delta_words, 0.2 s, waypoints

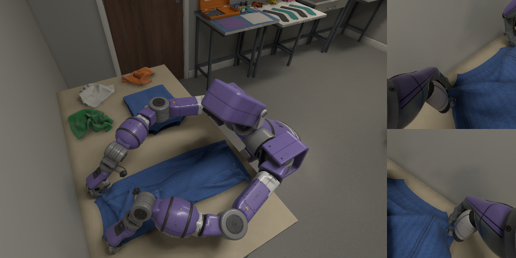R -374 880 453, -2 100 -2, -87 -3 -48, 4, tips 16 40 122, 21 58 124, 4 62 124, -12 58 121. L -250 879 265, -3 100 -2, 88 3 48, 1, tips 16 -44 119, 20 -58 123, 4 -61 123, -12 -62 122. Base. Camera 1697, 1 73 69, 100 -2 0

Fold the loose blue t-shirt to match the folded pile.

R right 2 down 1 away 1 tipleft 1 close 4t501513495i499491497m500494499r500498500 L right 2 down 1 away 1 tipleft 1 close 1t503479489i500516494m501507498r500503500 B500500500
